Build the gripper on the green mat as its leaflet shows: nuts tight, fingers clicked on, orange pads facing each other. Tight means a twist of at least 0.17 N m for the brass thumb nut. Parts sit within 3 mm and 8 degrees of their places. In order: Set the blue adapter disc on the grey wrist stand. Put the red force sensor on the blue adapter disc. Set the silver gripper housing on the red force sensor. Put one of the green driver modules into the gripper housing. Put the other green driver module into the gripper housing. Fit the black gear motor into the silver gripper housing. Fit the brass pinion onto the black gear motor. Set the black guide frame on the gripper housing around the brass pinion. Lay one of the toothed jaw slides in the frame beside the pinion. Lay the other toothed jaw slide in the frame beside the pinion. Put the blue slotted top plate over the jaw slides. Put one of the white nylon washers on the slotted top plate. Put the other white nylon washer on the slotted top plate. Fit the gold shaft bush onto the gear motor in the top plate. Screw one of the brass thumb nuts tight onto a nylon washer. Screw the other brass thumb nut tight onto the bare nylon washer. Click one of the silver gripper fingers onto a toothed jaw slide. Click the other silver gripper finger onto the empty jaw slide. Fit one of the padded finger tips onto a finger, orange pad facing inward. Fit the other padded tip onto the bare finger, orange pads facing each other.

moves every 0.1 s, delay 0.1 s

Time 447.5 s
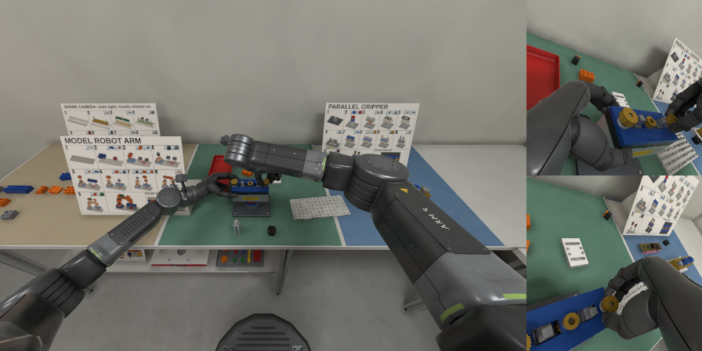C545 R503622363500600500574500567018t513529624i524562625m506562624r490542556l478542551e557571315 L474631363594534500500500400053t515487624i524419626m506419625r490457556l478458551e394608269 E500545

R501498500500493500500t500499500i500501500m501500500r500499501l500499500
R501498500500478500500t500499500m501501500
R501499500500461501500t500498500i500502500m500502500e536493499
R501499499500449501500t500498500i500502500m500503500
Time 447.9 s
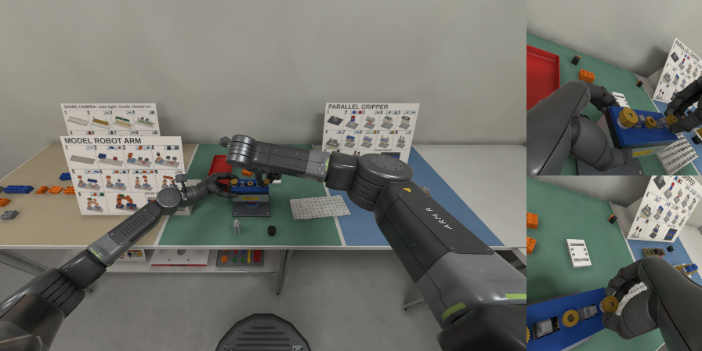C545 R503622363500600500565500576021t513527624i524563625m507562625r490541557l478541551e560571315 L474631363594534500500500400053t515487624i524419626m506419625r490457556l478458551e394608269 E500545

R502499499500445500500t502502500i499498500m500501500r500499507l501499506
R501499499500444500500i499495500r500499509l501498509e547493490
R501499499500446501500t502502500i500495500m500501501
R501499499500464501500t501504499i500499499m499500500
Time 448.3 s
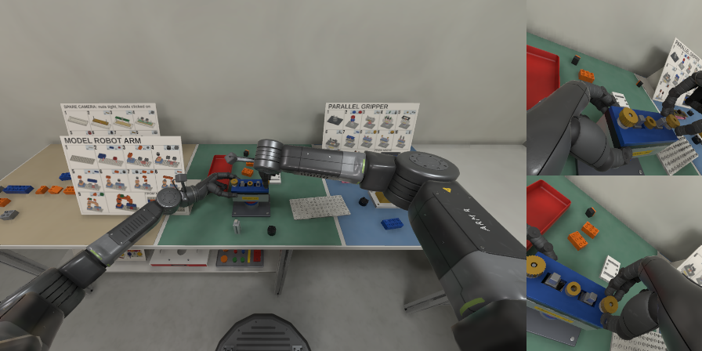C545 R503622363501600500499500600022t514527625i524563626m507564625r490540563l479539556e578568313 L474631363594534500500500400053t515487624i524419626m506419625r490457556l478458551e394608269 E500545

R501499499500488501500t500509498i499497498m499497499r500501500l500500499
R500499498500517501500t500515496i499494498m500494498r500500497l501500497
R500499499500539501500t500515496i499492498m500494498e474502508
R500499499500552500500r500500497l501501497
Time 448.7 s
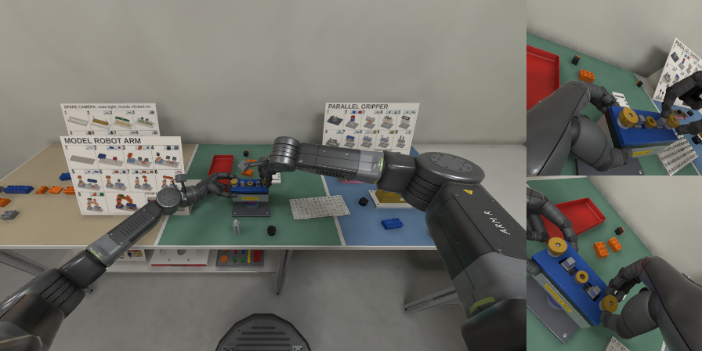C545 R503622363500600500476500597018t515529624i524563625m506562624r490540565l479539558e583567311 L474631363594534500500500400053t515487624i524419626m506419625r490457556l478458551e394608269 E500545

R501498500501556499500i498491497m500495498r500500497
R501498500501557499500l500500498e449507507
R501498500500555500500t503512497i499493498m500496498r500500498l500500498
R501498499500537500500t501505499i500498500m500499500r500501500l500500499
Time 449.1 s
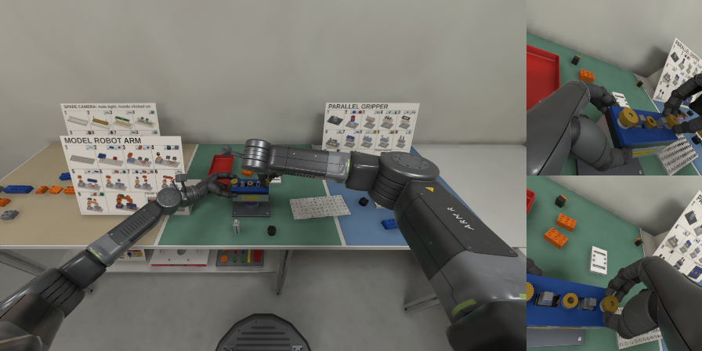C545 R503622363500600500546500589017t513530624i524561625m506562624r491540561l479540555e566569314 L474631363594534500500500400053t515487624i524419626m506419625r490457556l478458551e394608269 E500545

R501499499500513499500t501500500i500501500m500501500r500500501l500500501
R502499499500484499500t501499500i500502500m500501500r500500502
R502499499500461500500t501498500i500502500m500502500e536492499
R502499499500448500500t501498500i500503500m500503500
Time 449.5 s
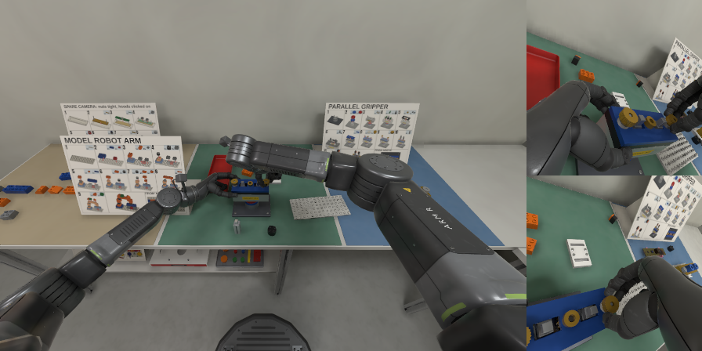C545 R503622363500600500566500575020t512528624i524563625m506563624r491540562l479539555e560571315 L474631363594534500500500400053t515487624i524419626m506419625r490457556l478458551e395608269 E500545

R502499499500445500500t502502500i499498500m500500501r499500504l500500504
R501499499500444501500t502502500i499494500m500496501e547493490 Lt499485498m500507499
R501499499500446501500i500494500m500496501
R501498499500463501500t500501500i500499500m500495500
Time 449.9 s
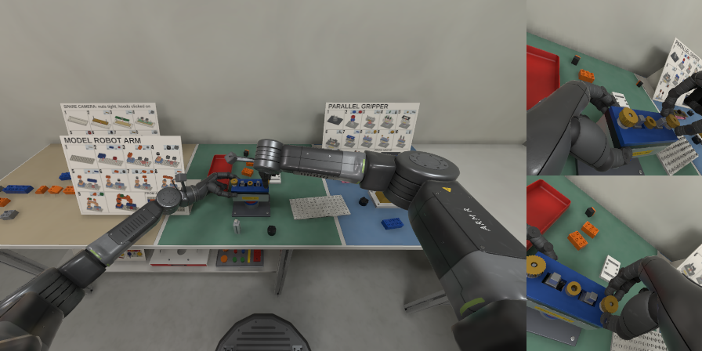C545 R502622363501600500500500600021t515527625i524563626m506564625r490540565l479539559e578567313 L474630363594534500500500400053t515487624i524419626m506419625r490457556l478458551e394608269 E500545

R500499499500487501500m500494500
R500499499500517501500m500494500
R500499499500539500500t500506499i499494499m500498499e473503508
R500499498500552500500t501512497i499492498m500497497r500500498l501500498
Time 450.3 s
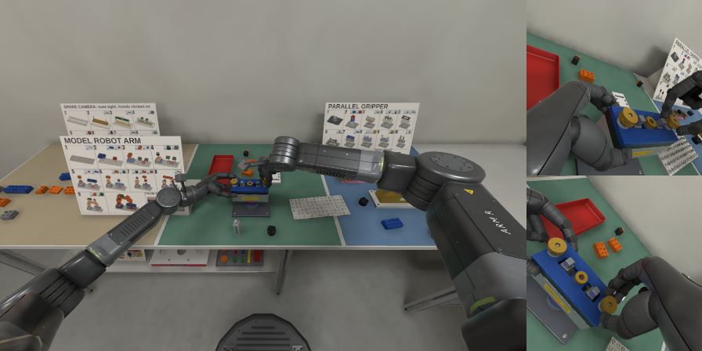C545 R503621363500600500477500597020t515526625i524562626m507559627r490540566l478539559e583567311 L474630363594534500500500400053t515487624i524419626m506419625r490457556l478458551e394608269 E500545

R499499499501556500500t503517495i499491497m499495496r500500497
R499499499501556500500t504517495l501500497e449508507
R499498499500555500500r500500497
R500498499500539499500t506515496r500500497l501500498
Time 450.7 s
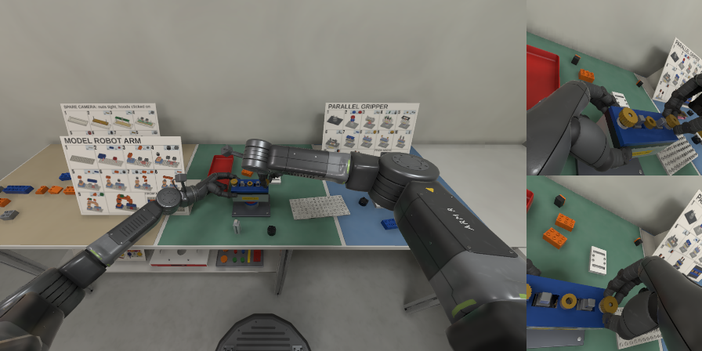C545 R503622363499600500546500589016t512528624i524560626m506559625r490540563l479539557e566570314 L474631363594534500500500400053t515487624i524419626m506419625r490457556l478458551e394608269 E500545

R500498499500519499500i498491497m500494497l500500498
Rt507515496r500500497l500500498
hold
Rr500501497l500501498
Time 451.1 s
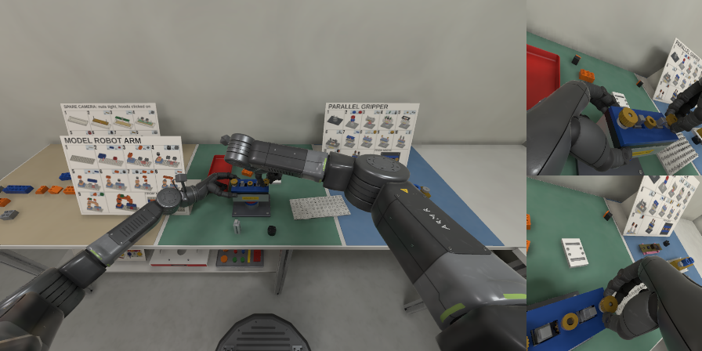C545 R503622363500600500574500568016t513529624i524561626m506559625r490540561l479539555e557571315 L474631363594534500500500400053t515487624i524419626m506419625r490457556l478458551e394608269 E500545

hold
hold
Rt506515496m500495498r500501498l500501498
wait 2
Rt507515496i498490497r500502499l500501499
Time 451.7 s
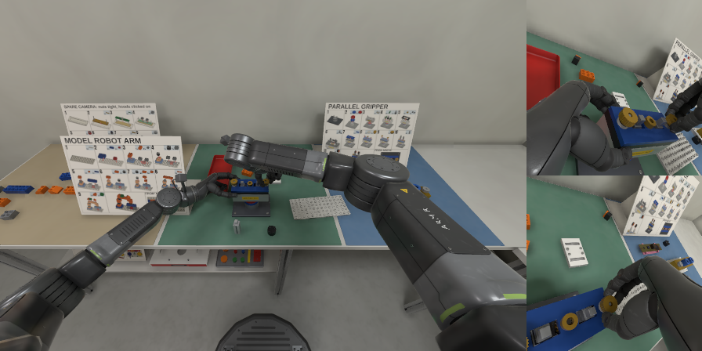C545 R503622363500600500574500568016t514529624i524561626m506559625r490541557l478541551e557571315 L474631363594534500500500400053t515487624i524419626m506419625r490457556l478458551e394608269 E500545

hold
Rt505512497i498492497m500496498r500501500
R499499500500498500500t501504499i499497499m500499499r500499500
R499499500500492500500t499500500i500501500m500501500l500499501
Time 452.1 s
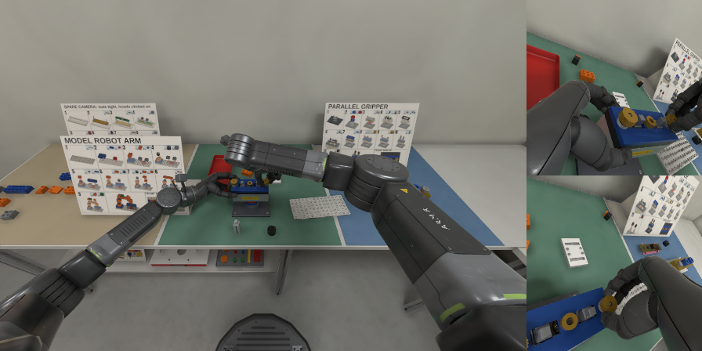C545 R503622363500600500574500568016t515528624i524561626m506559625r490543556l478542550e557571315 L474631363594534500500500400053t515487624i524419626m506419625r490457556l478458551e394608269 E500545

R499499501500475501500t499499500m500501500r500499500e524493500
R499499501500457501500t500498500i500501500m500502500
R500498500500447501500t501497500i500502500m500502500
R501499499500444500500t502503500i499495499m501500500r500498510l501498508e550492492
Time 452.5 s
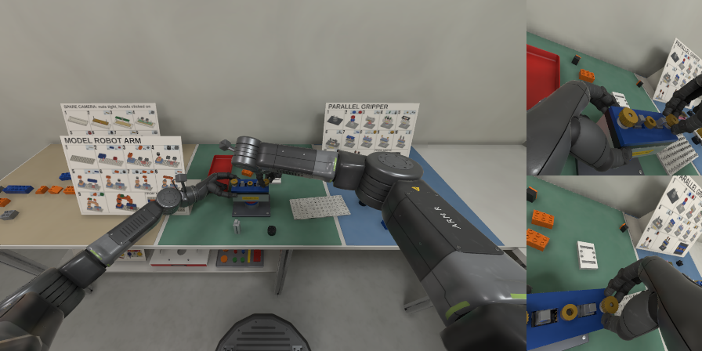C545 R502622364500600500550500587021t513526624i524563626m506561625r490542556l478541551e565569315 L474631363594534500500500400053t515487624i524419626m506419625r490457556l478458551e394608269 E500545

R502499498500444501500t501502500i499493499
R502499498500448501500t501502500
R502498499501468501500t500505499i500499499m499499499
R501498499501493501500t500510498i499497499m499497499r500501499l501500499
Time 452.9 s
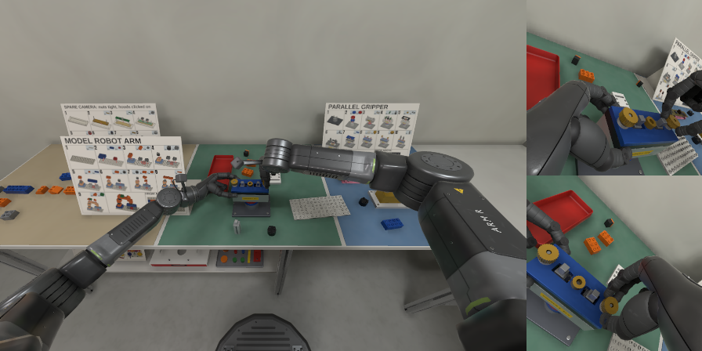C545 R502622363501600500479500598020t515526625i524560626m507562625r490540565l478539559e582567311 L474631363594534500500500400053t515487624i524419626m506419625r490457556l478458551e394608269 E500545

R500499499500522501500t500516496i499494498m499494498r500500497l501500497e486500505
R500499499499543500500t500513497i499493498
R501499500500554500500t501513497i499492497r500500497l501500497
R501499500500556500500t503514496i498492497m500494497r500500497e452506509
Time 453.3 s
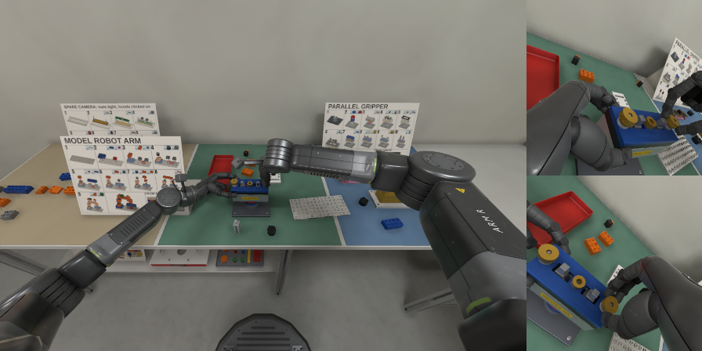C545 R502621363500600500495500600017t514528624i524560626m506561625r490540563l479539557e579567312 L474630363594534500500500400053t515487624i524419626m506419625r490457556l478458551e394608269 E500545

R501499500500556500500r500500497l500501498
R500498499500552499500t503511497i499495498m500496498l500500498
R500498498500533499500t501504500i500498500m500499500r500500501l500500501
R500498498500507499500t500499500i501501500m500501500
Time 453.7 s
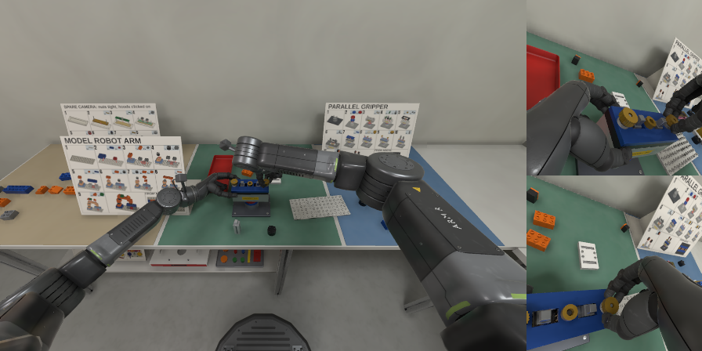C545 R502622363499600500564501577017t513528624i524559625m506560624r491540560l479540554e561570315 L474631363594534500500500400053t515487624i524419626m506419625r490457556l478458551e394608269 E500545

R501499499500478500500i500501500m500501500e520494500
R502499500500458500500t501498500i500502500m500501500
R502499499500448500500t500497500i500502500m500502500
R501499499500445500500t502503500i499497500m500501500r499500504l500500504e550493492
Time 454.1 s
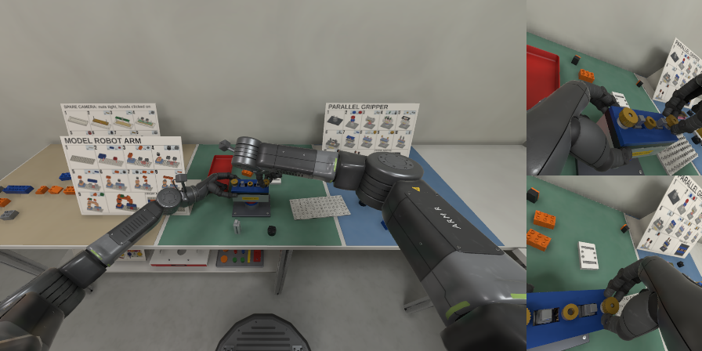C545 R502622363500600500549500587021t513526624i524561625m506563625r491540562l479539556e565569315 L474631363594534500500500400053t515487624i524419626m506419625r490457556l478458551e394608269 E500545

R501499499500444501500t502503500i499494500
R501499499500448501500t502502500 Lt501485498i499507499
R502498499500468501500t500505499i500498499m500499500
R502499499500494501500t499511498i499496498m500497499r500501499l500500499e507497498
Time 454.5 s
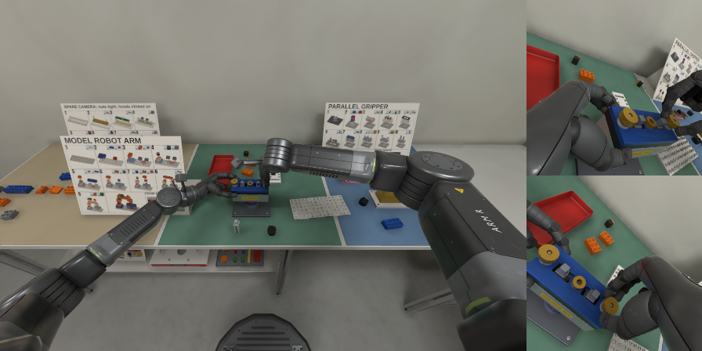C545 R502621363501600500478500598021t516526625i524560626m506564625r490540566l479539559e582567311 L474630363594534500500500400053t515487624i524419626m506419625r490457556l478458551e394608269 E500545

R501499499500522501500t499516496i498493497m500494498r500500497l500500497
R500499499500542500500t500515496i498491497l501500497
R500499500500553500500t501515496i498489497m500494498r500500497e458507510
R501499500500556500500t502513497i498490497r500500497l501501498
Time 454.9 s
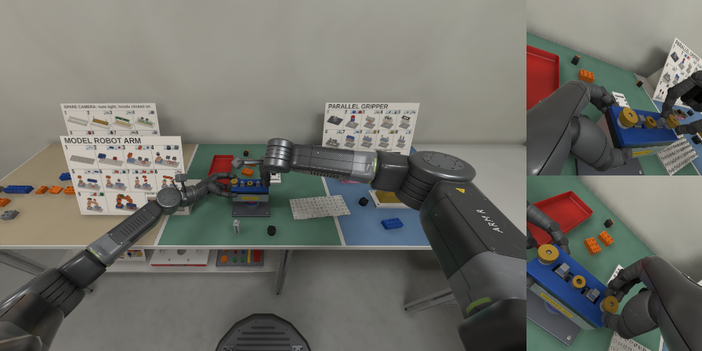C545 R502622363500600500496500600017t513529624i524561626m506562624r490540563l479539557e579567312 L474630363594534500500500400053t515487624i524419625m506419625r490457556l478458551e394608269 E500545

R501498500500556499500t503515496l501500498e447505507
R501499499500553499500t504515496r500500497l500500498
R501499498500536499500r500501497l500500498
R501499498l500500498
